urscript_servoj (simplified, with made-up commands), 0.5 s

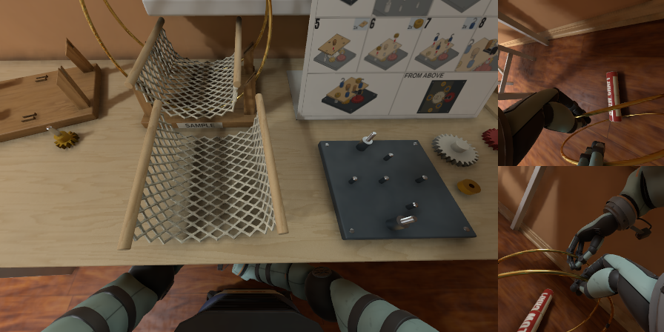R joints 54 -2 -90 36 -37 -52 151, 461 90 268, 27 27 -92, 93 17 32, 0, tips 12 47 100, 17 35 102, 4 38 104. L joints 51 4 -18 47 29 -94 118, 501 115 280, -39 -33 -86, -33 -82 47, 0, tips 9 -42 102, 17 -40 104, 3 -44 106. Torso joints 26. Base. Head 0 32. Camera 324 0 1064, 49 0 -87, 0 -100 0
right: servoj([0.9422, -0.0412, -1.5648, 0.6284, -0.6538, -0.9059, 2.6432])
right: rq_move(255)
right: set_thumb([0.012, 0.047, 0.100])
right: set_index([0.017, 0.035, 0.102])
right: set_middle([0.004, 0.038, 0.104])
left: servoj([0.8958, 0.0626, -0.3194, 0.8187, 0.5014, -1.6351, 2.0628])
left: rq_move(255)
left: set_thumb([0.009, -0.042, 0.102])
left: set_index([0.017, -0.040, 0.104])
left: set_middle([0.003, -0.044, 0.106])
set_torso([0.026])
set_base([0.000, 0.000, 0.0000])
set_head([0.0002, 0.5594])

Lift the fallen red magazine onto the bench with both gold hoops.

right: servoj([0.9844, -0.1052, -1.5409, 0.5411, -0.5748, -0.8204, 2.5322])
right: set_thumb([0.016, 0.060, 0.092])
right: set_index([0.016, 0.025, 0.097])
right: set_middle([0.004, 0.031, 0.100])
left: servoj([0.9296, 0.0649, -0.3680, 0.7612, 0.4136, -1.5467, 2.1064])
left: set_thumb([0.007, -0.052, 0.097])
left: set_index([0.017, -0.034, 0.102])
left: set_middle([0.004, -0.037, 0.103])
set_base([0.000, 0.000, 0.0001])
set_head([0.0022, 0.5607])
